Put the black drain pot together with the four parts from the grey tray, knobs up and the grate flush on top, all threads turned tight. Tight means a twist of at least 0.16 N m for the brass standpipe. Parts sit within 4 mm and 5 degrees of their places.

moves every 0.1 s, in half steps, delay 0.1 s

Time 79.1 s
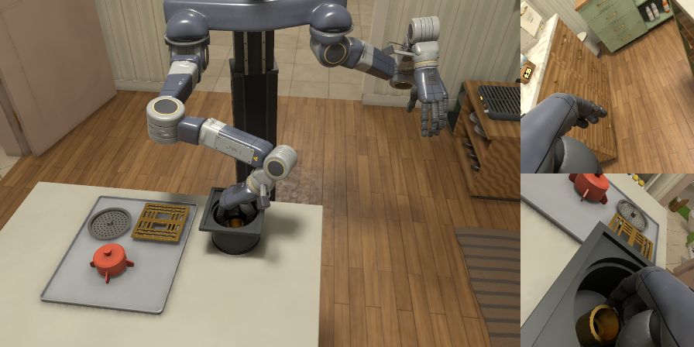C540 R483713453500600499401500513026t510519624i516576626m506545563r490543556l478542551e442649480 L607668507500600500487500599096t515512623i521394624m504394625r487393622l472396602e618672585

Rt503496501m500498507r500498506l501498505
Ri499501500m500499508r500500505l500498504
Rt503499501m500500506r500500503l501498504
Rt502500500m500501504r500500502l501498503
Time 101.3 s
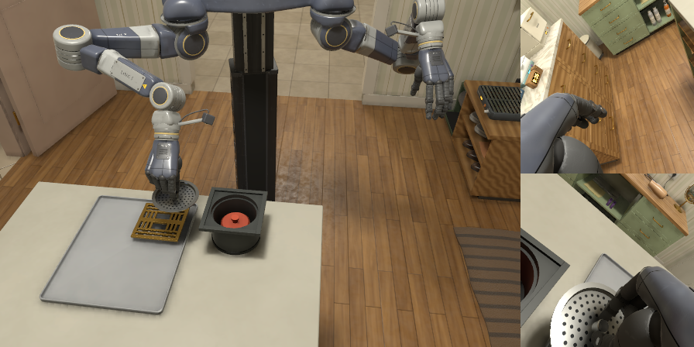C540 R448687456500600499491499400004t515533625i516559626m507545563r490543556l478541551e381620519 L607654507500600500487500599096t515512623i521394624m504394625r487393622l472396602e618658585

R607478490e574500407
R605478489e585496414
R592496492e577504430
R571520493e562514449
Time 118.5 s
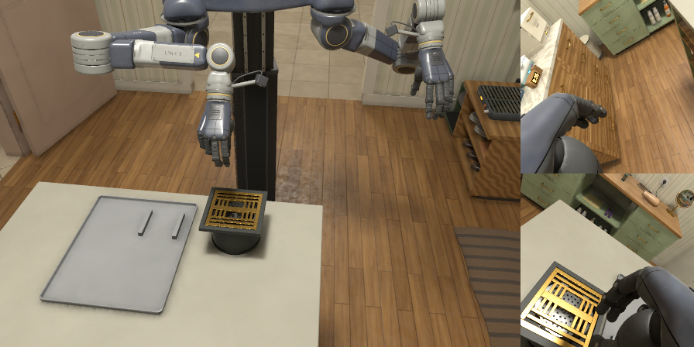C540 R477667468504600495484496401022t515529624i524565625m506565625r490540566l479540559e401612497 L607654507500600500487500599096t515512623i521394624m504394625r487393622l472396602e618658585

Rl500499501
hold
R498498501
hold
hold
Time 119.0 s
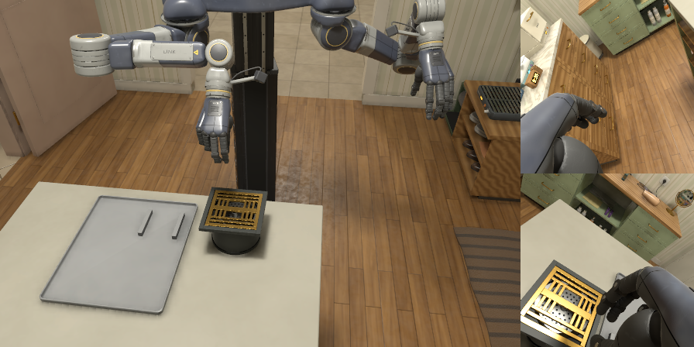C540 R477666469504600496484497401022t515529624i524565625m506565625r490540566l479539560e400613498 L607654507500600500487500599096t515512623i521394624m504394625r487393622l472396602e618658585

hold
hold
hold
hold
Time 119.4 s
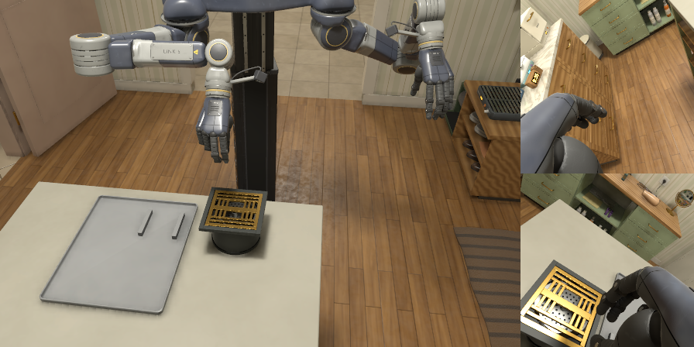C540 R477666469504600496484497401022t515529624i524565625m506565625r490540566l479539560e400613498 L607654507500600500487500599096t515512623i521394624m504394625r487393622l472396602e618658585

hold
hold
hold
hold
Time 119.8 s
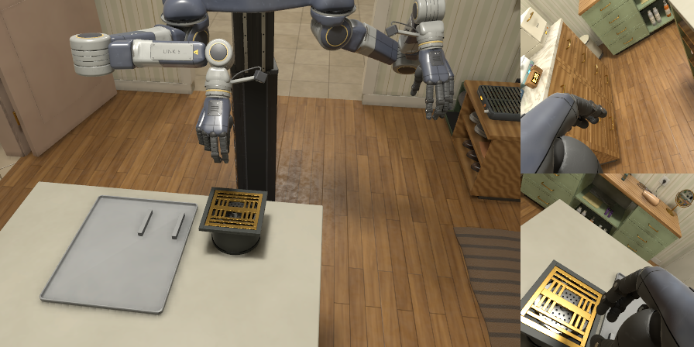C540 R477666469504600496484497401022t515529624i524565625m506565625r490540566l479539560e400613498 L607654507500600500487500599096t515512623i521394624m504394625r487393622l472396602e618658585

done
